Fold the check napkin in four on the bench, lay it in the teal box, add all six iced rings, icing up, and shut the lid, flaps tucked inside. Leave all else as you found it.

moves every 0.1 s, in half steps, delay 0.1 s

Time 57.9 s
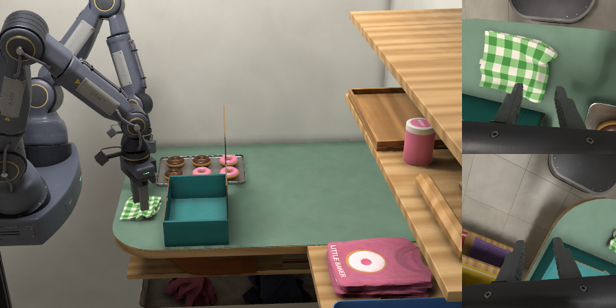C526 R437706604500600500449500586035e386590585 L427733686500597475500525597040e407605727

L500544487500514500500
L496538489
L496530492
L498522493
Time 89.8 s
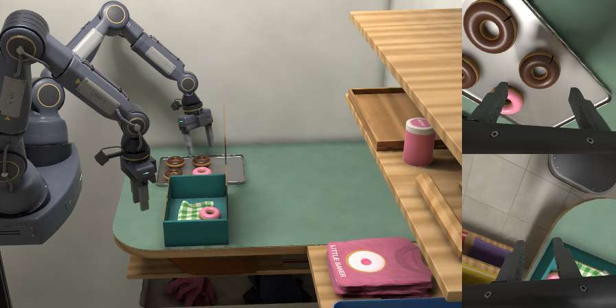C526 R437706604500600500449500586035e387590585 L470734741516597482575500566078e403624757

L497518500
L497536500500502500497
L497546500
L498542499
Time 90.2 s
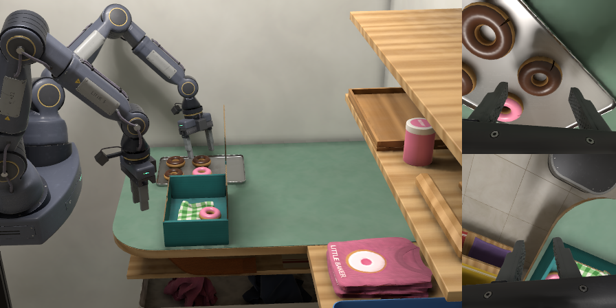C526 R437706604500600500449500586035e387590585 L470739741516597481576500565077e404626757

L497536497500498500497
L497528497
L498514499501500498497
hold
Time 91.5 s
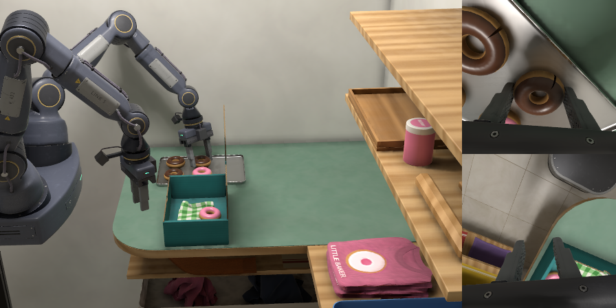C526 R437706604500600500449500586035e387590585 L469746741516597482575500566062e407632758

L500446497500500500497
L501424483
L507416464
L512428437
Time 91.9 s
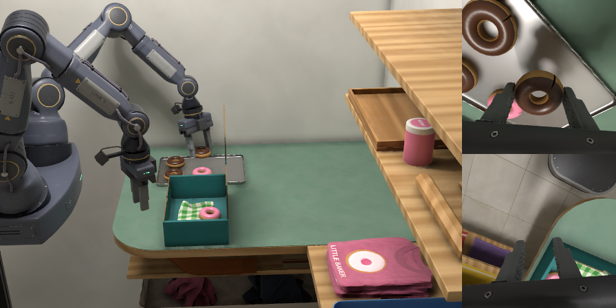C526 R437706604500600500449500586035e387590585 L470735739516597482575500566060e404625757

L513448414500500500497
L500464401
L485472401
L469478400
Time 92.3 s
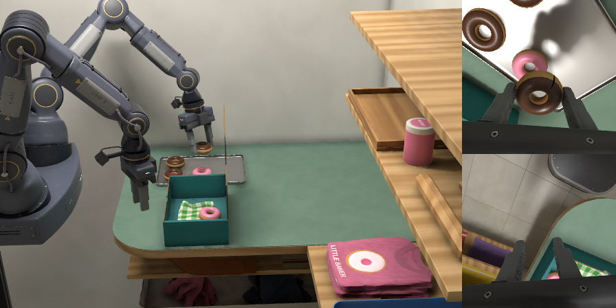C526 R437706604500600500449500586035e387590585 L471725722516597482575500566058e405617748

L463486401500500500497
L473492401
L490496397
L510502396e535506446
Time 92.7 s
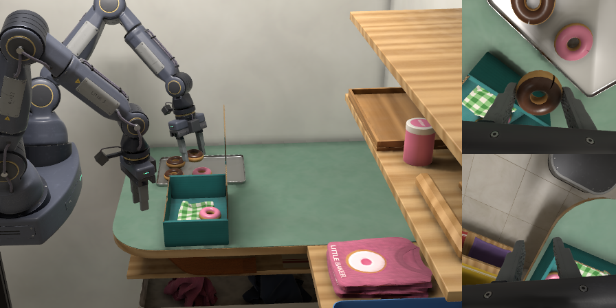C526 R437706604500600500449500586035e387590585 L466722701516597482575500566056e406610737

L521506397
L529506401500500500497
L528504405500500500496
L522504424498502499508
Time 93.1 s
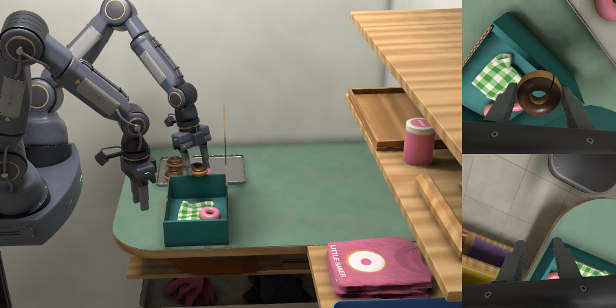C526 R437706604500600500449500586035e386591585 L471724680516597482575500566055e414612725

L514502449
L507500477498500499508
hold
hold
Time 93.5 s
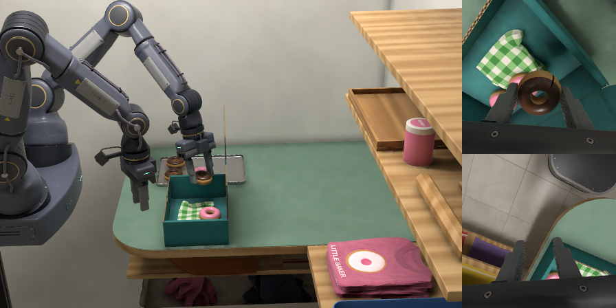C526 R437706604500600500449500586035e386590585 L473724670516597482575500566054e418614717

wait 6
L499498502
hold
hold
hold
L507524501
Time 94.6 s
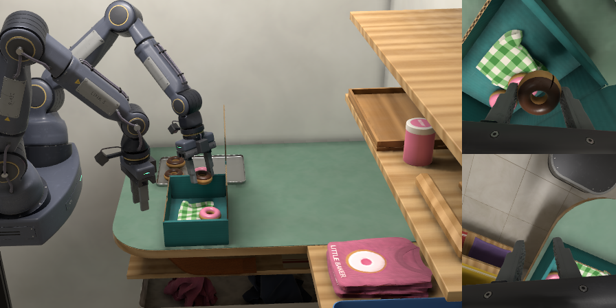C526 R437706604500600500449500586035e386590585 L474724671516597481576500566053e418614717

L516550503
L520564501
L517566501
L510556501
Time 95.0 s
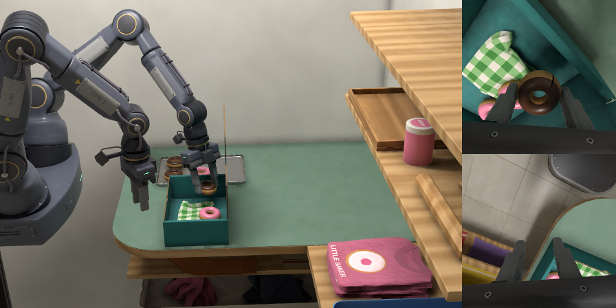C526 R437706604500600500449500586035e386591585 L477735671516597481576500565053e423621716

L504544501
L500534500
L499528502500500500518
L497518500
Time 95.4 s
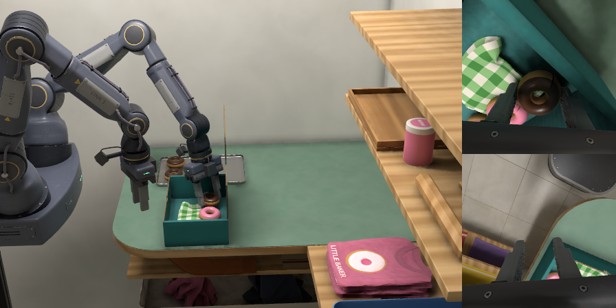C526 R437706604500600500449500586035e386590585 L478744671516597481576500566053e428628714

hold
hold
hold
hold
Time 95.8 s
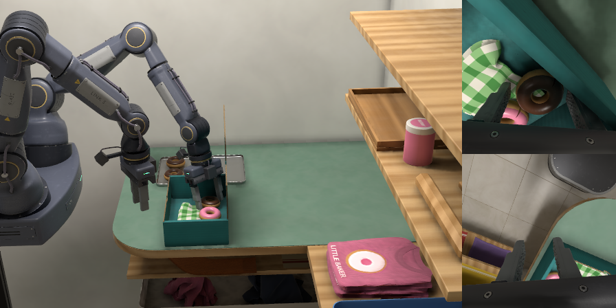C526 R437706604500600500449500586035e386590585 L478746671516597481576500566071e429629714

hold
hold
hold
L497470500
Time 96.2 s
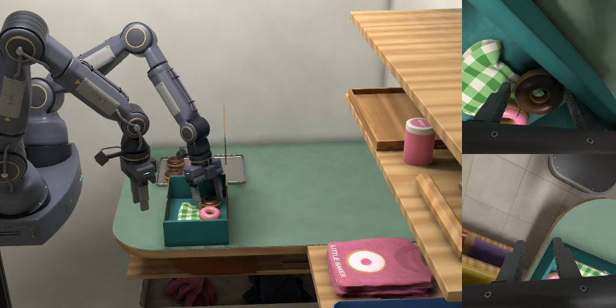C526 R437706604500600500449500586035e386590585 L478746671516597481576500566071e429629714

L496438499
L483410496
L467404498502500501507
L460420529503502503500
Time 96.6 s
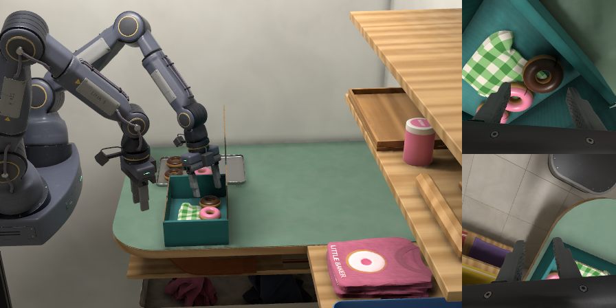C526 R437706604500600500449500586035e386590585 L476732670516597481576500565071e424622715

L460444563506504505500
L461470593509506508500
L465488606511506509500
L472498613511506509500
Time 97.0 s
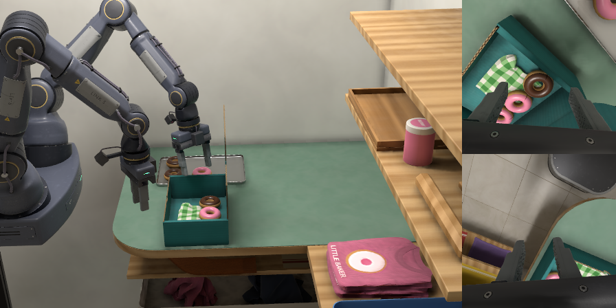C526 R437706604500600500449500586035e386591585 L468722684512598486578500563078e414611723

L481500615513508509500
L502502615513508509500
L520510606512508510500
L530530594511506509500
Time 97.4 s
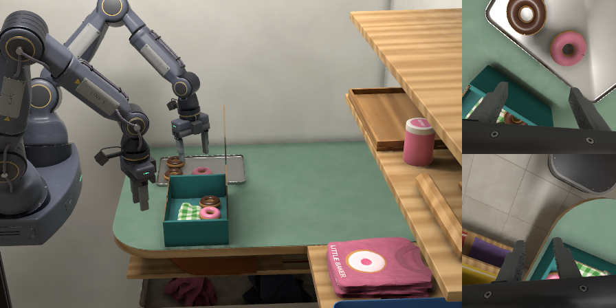C526 R437706604500600500449500586035e386591585 L467723708505600494581500559078e409611732

L529550571510506506500
L513552537507504504500
L498542506
L492524494
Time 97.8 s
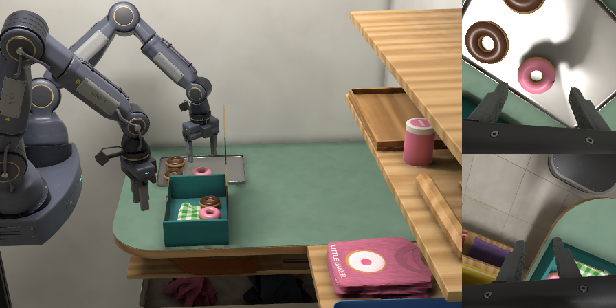C526 R437706604500600500449500586035e386591585 L471732720500600499583500556078e415619736

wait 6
L498498499
hold
hold
L498518499500494500500
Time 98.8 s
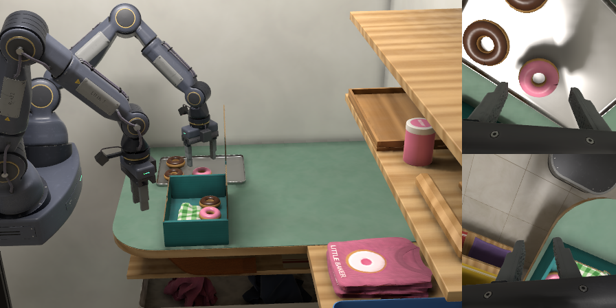C526 R437706604500600500449500586035e386590585 L470734719500600500583500556078e416620735

L497536500500490500497
L497546500500492500500
L499542502
L497536500
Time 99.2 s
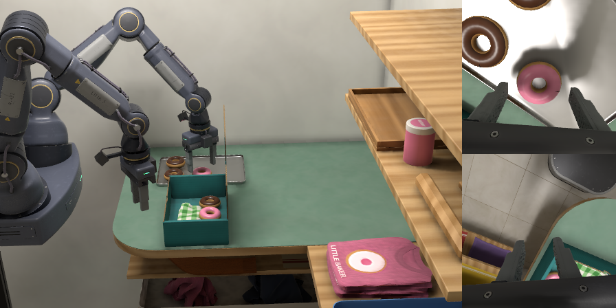C526 R437706604500600500449500586035e386590585 L470740719500600500580500560078e419624735

L496528499500500500497
L498514499
L498504499500500500497
hold
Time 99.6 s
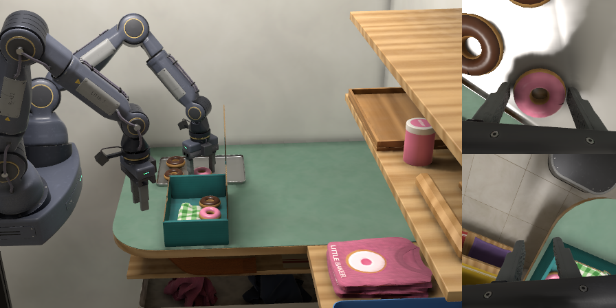C526 R437706604500600500449500586035e386590585 L470747719500600500580500560072e422628734

L497498500500500500497
hold
L500498500501500498497
hold
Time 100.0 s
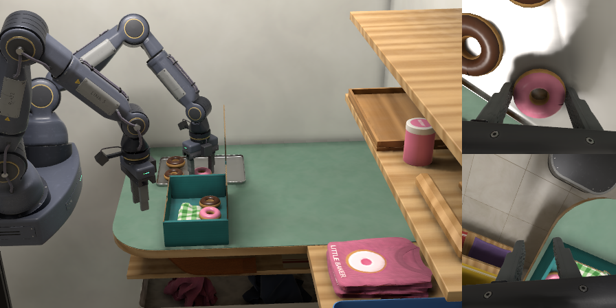C526 R437706604500600500449500586035e386590585 L470747719500600500580500560066e422628735

L498492499
L497468500500500500497
L499438502e475468511
L505408507
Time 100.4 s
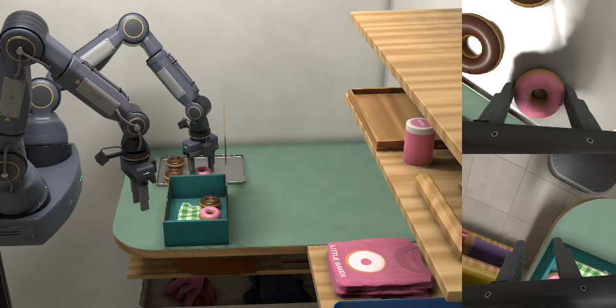C526 R437706604500600500449500586035e386590585 L470744719500600500580500560063e421626734

L509400508500498500497
L495418478500488500500
L472446440499478502500
L457472411499472502497
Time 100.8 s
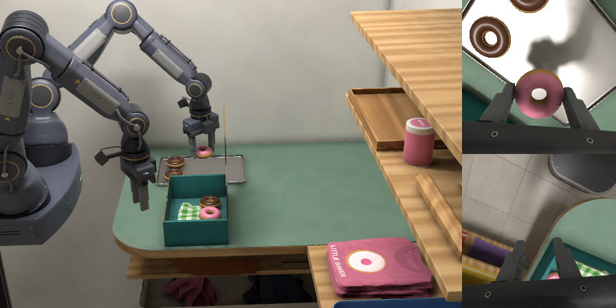C526 R437706604500600500449500586035e386590585 L471726719501600500578499563061e413616735

L457484396500472500500
L468494389
L479498388502494501500
L488502385500498500497
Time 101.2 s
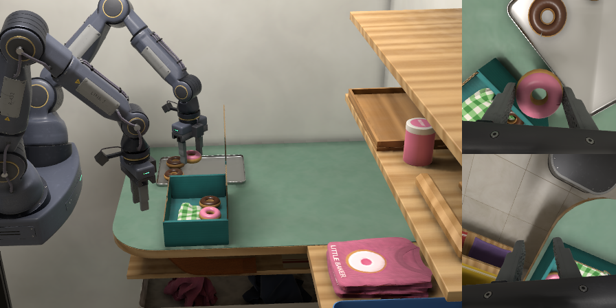C526 R437706604500600500449500586035e386590585 L463722698501600500566500575059e412610724

L493502384500500500496
L496502384500500500508
L498502385500500500508
L496504384
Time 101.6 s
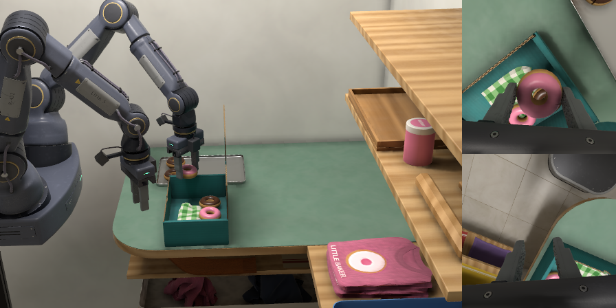C526 R437706604500600500449500586035e386590585 L462723674500600501565499576056e417611710

L496504384498500499508
L495502385
L497502390
L496502415
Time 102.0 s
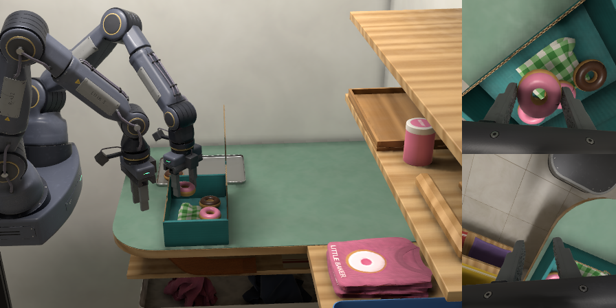C526 R437706604500600500449500586035e386590585 L461724650500600501565499576055e420615693

L496502439
L498500472497502500508
L499498492
L499498502500500500500
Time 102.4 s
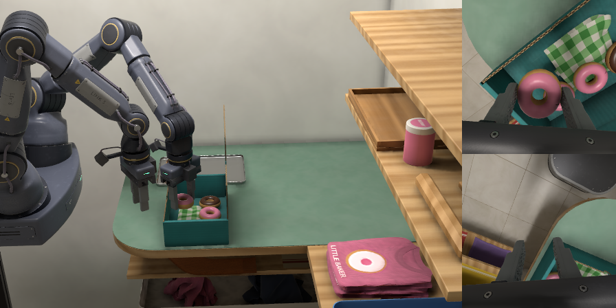C526 R437706603500600500449500586035e386590585 L461724636500600500566500575055e421619684

hold
hold
hold
hold
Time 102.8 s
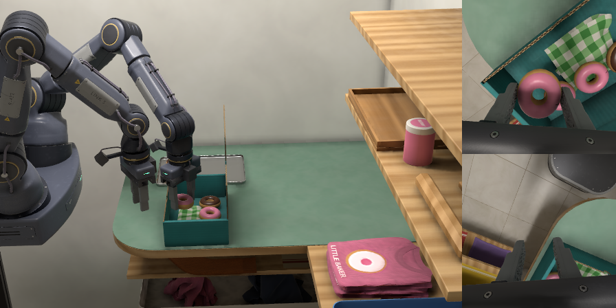C526 R437706604500600500449500586035e386590585 L461724636500600500566500575054e421619684

L499498504
hold
hold
hold
L497524503e513518500
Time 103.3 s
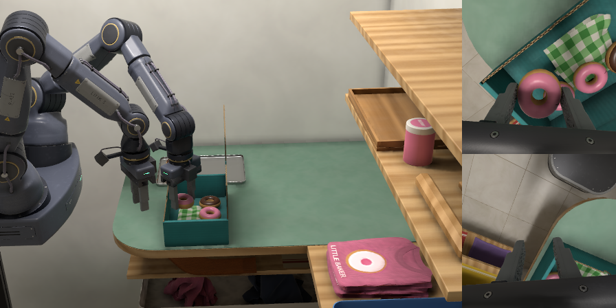C526 R437706604500600500449500586035e386590585 L461724636500600500566500575054e421619684

L497550503
L499566502
L498564499
L497556500
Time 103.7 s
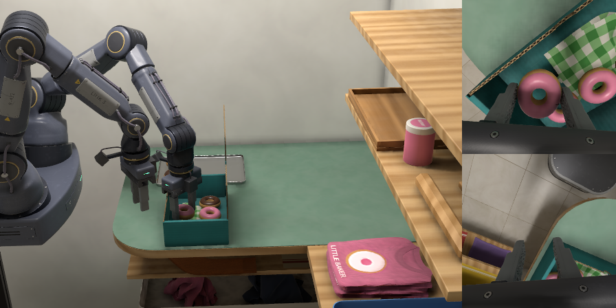C526 R437706604500600500449500586035e386590585 L461735636500600500566500575054e424624683

L497544503
L497536503
L499528502500500500517
L499516502
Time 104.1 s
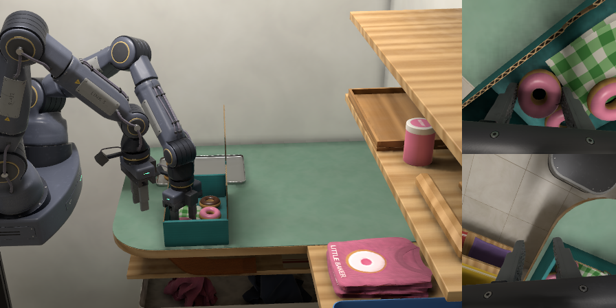C526 R437706604500600500449500586035e386590585 L461744636500600500566500575054e426630680

L499504502
hold
hold
hold
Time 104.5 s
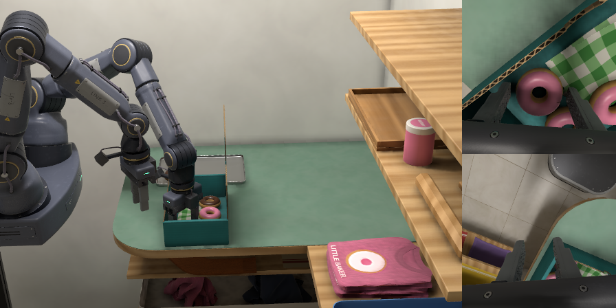C526 R437706604500600500449500586035e386590585 L461746636500600500566500575071e427631680

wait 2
L499470502
L497440503
L498412506
L497402519500500500507
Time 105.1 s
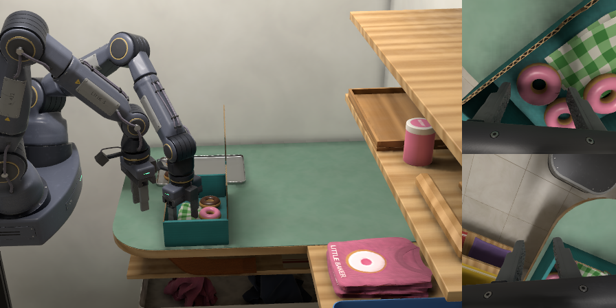C526 R437706603500600500449500586035e386590585 L461738637500600500566500575071e426628681

L500416547
L498444577500502500500
L500470602
L499490609500502500500
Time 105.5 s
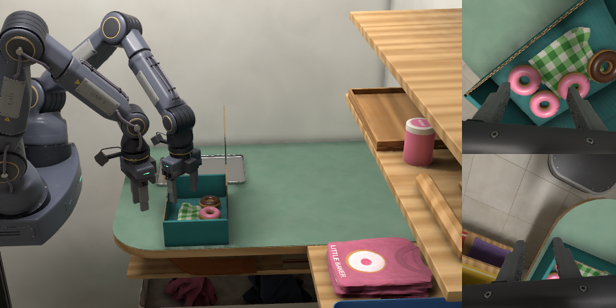C526 R437706603500600500449500586035e386590585 L461723648500600500566500575078e420616691

L498498611500502500500
L498498611500502500500
L498498611500502500500
L499498609500502500500
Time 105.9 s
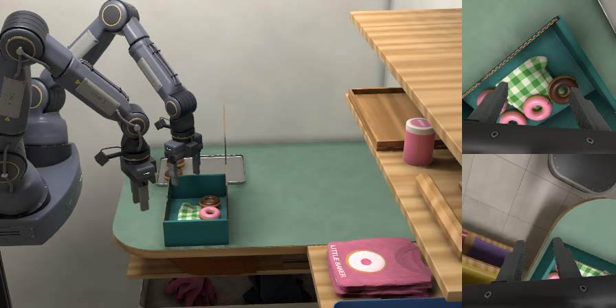C526 R437706604500600500449500586035e386590585 L461722671500600500567500574078e417611707

L495500611502502501500
L492504609502502501500
L485510611500504500500
L479516608500504500500e478502566
